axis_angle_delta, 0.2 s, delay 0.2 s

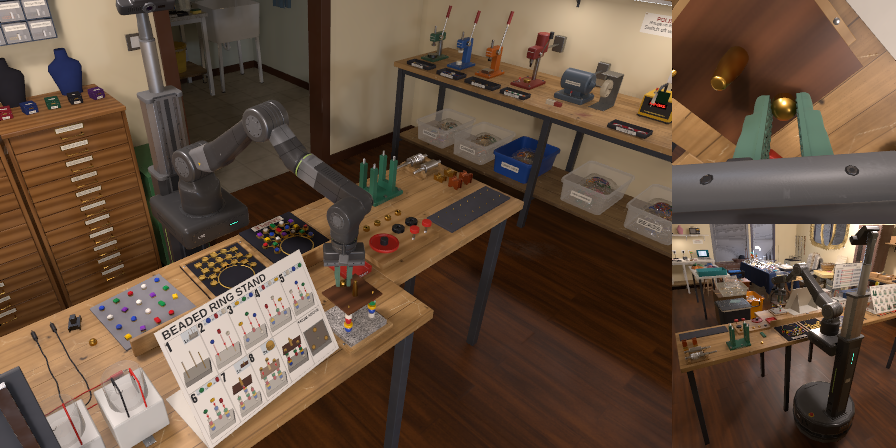R 752 75 136, 0 0 -100, -61 -80 0, 19. Base. Camera 1551 -652 1065, -62 54 -56, 65 76 1

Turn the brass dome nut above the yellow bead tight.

position: 0.0 0.0 0.0; rotation: 0.00 0.00 -1.00 54.7; gripper: 1.3
base: 0.0 0.0 0.0
